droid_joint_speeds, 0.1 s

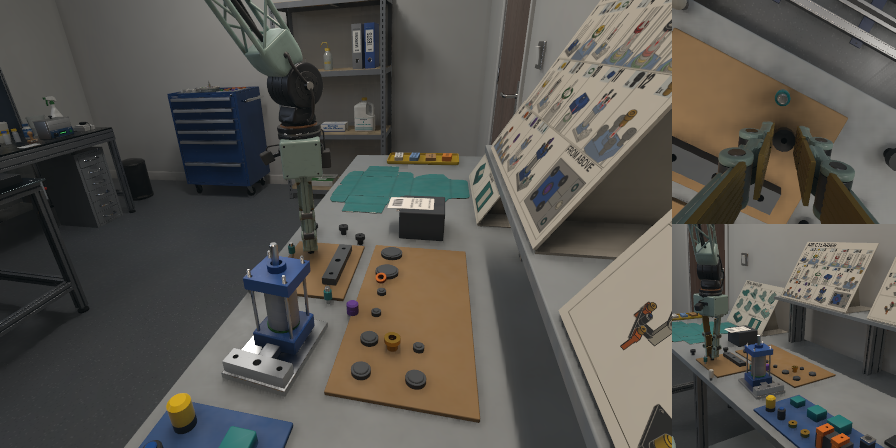R joints -33 45 101 0 34 34, 695 433 850, 0 0 -100, 1 100 0, 24. Torso joints 99. Camera 707 -368 1248, 6 91 -42, 99 -9 -5

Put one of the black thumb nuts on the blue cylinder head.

[0.00, -0.06, -0.02, 0.00, 0.09, 0.00, 0.92, 0.000]
